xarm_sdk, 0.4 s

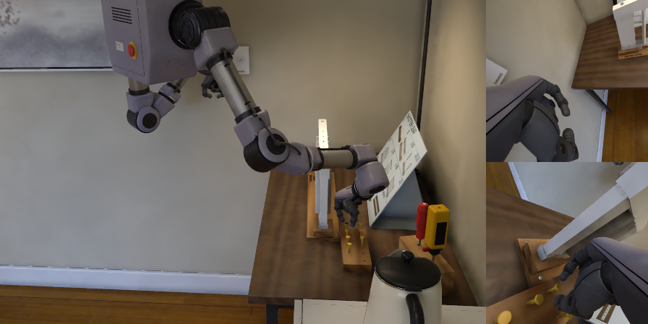R 388 -406 67, 19 6 -98, 12 99 8, 11, tips 15 28 124, 22 65 126, 5 44 74, -11 40 66, -27 37 59. L 370 286 306, -12 5 -99, -99 0 12, 9, tips 15 -29 108, 22 -63 109, 5 -43 74, -11 -40 66, -27 -37 60. Base. Camera -700 -1418 853, 53 76 -37, 81 -59 -3
right.set_servo_cartesian([387.8, -406.3, 67.0, 175.2, 10.7, 172.1])
right.set_gripper_position(101)
right.move_thumb(14.6, 27.9, 124.4)
right.move_index(22.1, 65.0, 125.5)
right.move_middle(5.0, 43.6, 74.3)
right.move_ring(-11.3, 39.6, 66.1)
right.move_little(-26.9, 37.2, 59.3)
left.set_servo_cartesian([369.8, 285.8, 306.4, 172.8, 2.8, -90.4])
left.set_gripper_position(79)
left.move_thumb(15.4, -29.3, 107.8)
left.move_index(22.4, -63.1, 109.3)
left.move_middle(5.0, -43.3, 73.8)
left.move_ring(-11.3, -40.1, 66.0)
left.move_little(-27.0, -37.4, 59.5)
base.move(0.0, 0.0, 0.0)

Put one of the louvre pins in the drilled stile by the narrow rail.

right.set_servo_cartesian([387.1, -403.2, 44.2, 175.4, 10.7, 172.1])
right.set_gripper_position(99)
right.move_thumb(14.5, 27.3, 123.9)
right.move_index(21.9, 65.1, 125.1)
right.move_middle(5.0, 43.9, 74.1)
right.move_ring(-11.3, 39.6, 66.2)
right.move_little(-27.1, 37.1, 59.4)
left.set_servo_cartesian([370.0, 285.7, 306.4, 172.9, 2.8, -90.4])
left.set_gripper_position(80)
left.move_index(22.3, -63.2, 109.3)
left.move_middle(5.0, -43.5, 73.1)
left.move_ring(-11.4, -40.1, 65.3)
left.move_little(-27.3, -37.3, 58.9)
base.move(-0.1, 0.0, 0.0)
